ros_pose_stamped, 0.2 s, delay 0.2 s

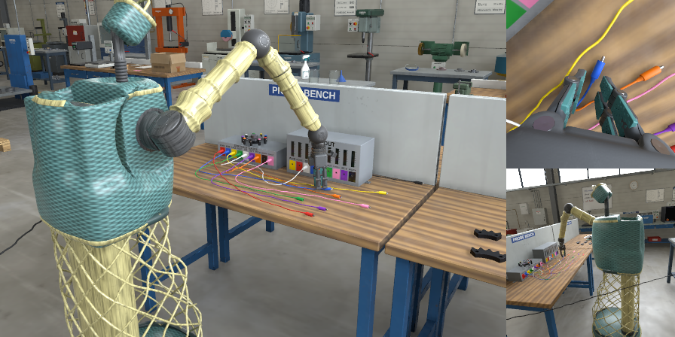R 767 -397 33, 5 -6 -100, -73 -68 1, 28. Base. Camera -948 -1403 774, 73 60 -32, 63 -78 -2
pose: {position: {x: 0.7673, y: -0.3968, z: 0.0333}, orientation: {x: 0.917, y: -0.396, z: 0.035, w: 0.019}}
gripper: {position: 0.0278}
base: {forward: 0.0000, left: 0.0000, turn_left: 0.000}

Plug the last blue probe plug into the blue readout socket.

pose: {position: {x: 0.7686, y: -0.3986, z: 0.0670}, orientation: {x: 0.917, y: -0.397, z: 0.037, w: 0.020}}
gripper: {position: 0.0558}
